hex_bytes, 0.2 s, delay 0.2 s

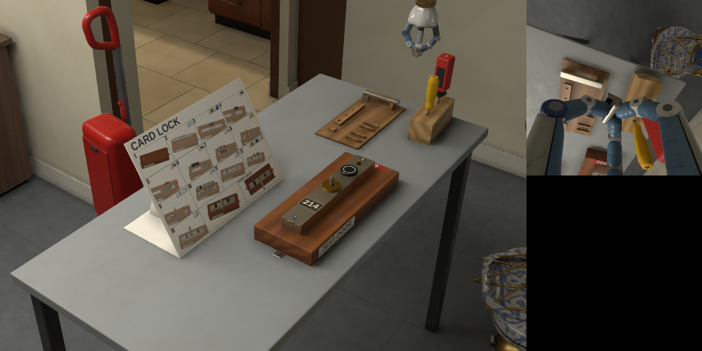R 474 949 2061, -1 100 0, 67 1 -74, 7, tips 0 -15 132, 9 5 132, -8 5 131. Base. Camera 1151, 0 56 83, 100 0 0

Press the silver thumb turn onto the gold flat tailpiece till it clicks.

800800800800800800FFF8008008008008008008008008008BA9EA748
